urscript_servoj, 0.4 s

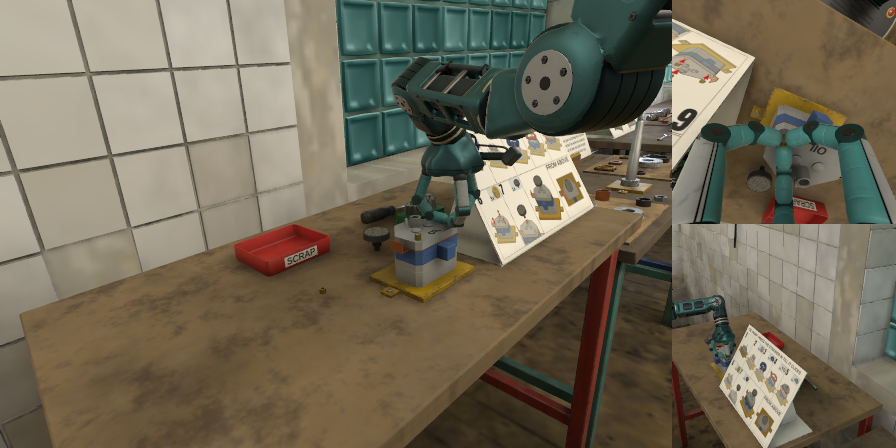R joints 13 27 70 -39 -87 -104, 517 -171 90, 0 0 -100, 0 100 0, 7, tips 0 -12 136, 10 6 135, -11 6 135. Torso joints 841. Base. Camera 70 353 346, 79 -51 -34, -56 -82 -8
servoj([0.2266, 0.4701, 1.2134, -0.6759, -1.5206, -1.8164])
rq_move(242)
set_thumb([0.000, -0.012, 0.136])
set_index([0.010, 0.006, 0.135])
set_middle([-0.011, 0.006, 0.135])
set_torso([0.841])
set_base([0.000, 0.000, 0.0000])

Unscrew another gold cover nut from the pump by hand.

servoj([0.2402, 0.6712, 0.8466, -0.6233, -1.8390, -1.1459])
rq_move(231)
set_thumb([0.000, -0.015, 0.136])
set_index([0.013, 0.007, 0.135])
set_middle([-0.013, 0.007, 0.136])
set_base([0.000, 0.000, 0.0001])
